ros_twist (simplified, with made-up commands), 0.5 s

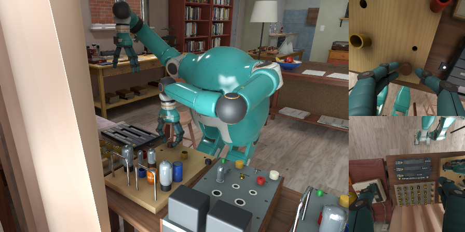R 363 -299 321, 0 0 -100, 0 100 0, 126, tips 0 -75 146, 12 74 147, -12 74 147. L 364 -26 47, -1 4 -100, 23 -97 -4, 34, tips 0 26 145, 12 -25 146, -12 -25 146. Base. Camera 1058 603 520, -70 -61 -36, -66 75 1

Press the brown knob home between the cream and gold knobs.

right_twist: {linear: {x: 0.000, y: 0.000, z: 0.000}, angular: {x: 0.00, y: 0.00, z: 0.00}}
right_gripper: {position: 0.126}
right_thumb: {thumb_x: 0.000, thumb_y: 0.000, thumb_z: 0.000}
right_index: {index_x: 0.000, index_y: 0.000, index_z: 0.000}
right_middle: {middle_x: 0.000, middle_y: 0.000, middle_z: 0.000}
left_twist: {linear: {x: 0.000, y: 0.000, z: -0.014}, angular: {x: 0.00, y: 0.00, z: 0.00}}
left_gripper: {position: 0.029}
left_thumb: {thumb_x: 0.000, thumb_y: -0.011, thumb_z: 0.001}
left_index: {index_x: 0.000, index_y: 0.008, index_z: 0.000}
left_middle: {middle_x: 0.000, middle_y: 0.008, middle_z: 0.000}
cmd_vel: {linear: {x: 0.000, y: 0.000}, angular: {z: 0.000}}
